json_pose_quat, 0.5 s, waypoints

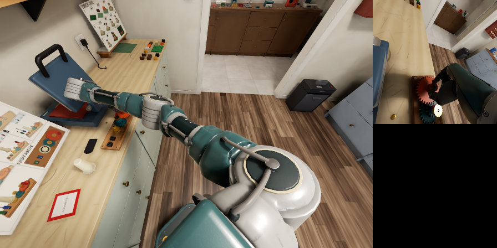R 699 -111 67, 1 1 -100, 17 -99 -1, 9, tips 15 30 124, 15 63 125, 7 45 63, -10 42 56, -22 41 51. Base. Camera 111 -51 573, 45 -40 -80, -66 -75 0
{"arm": {"position": [0.699, -0.111, 0.067], "rotation": [0.003, -0.996, -0.084, -0.004], "gripper": 0.009, "thumb": [0.015, 0.030, 0.124], "index": [0.015, 0.063, 0.125], "middle": [0.007, 0.045, 0.063], "ring": [-0.010, 0.042, 0.056], "little": [-0.022, 0.041, 0.051]}, "base": [0.000, 0.000, 0.000]}

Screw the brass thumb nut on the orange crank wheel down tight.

{"arm": {"position": [0.699, -0.110, 0.066], "rotation": [0.003, -1.000, 0.019, -0.002], "gripper": 0.000, "thumb": [0.017, 0.047, 0.118], "index": [0.018, 0.046, 0.118], "ring": [-0.011, 0.043, 0.056], "little": [-0.021, 0.041, 0.051]}, "base": [0.000, 0.000, 0.001]}
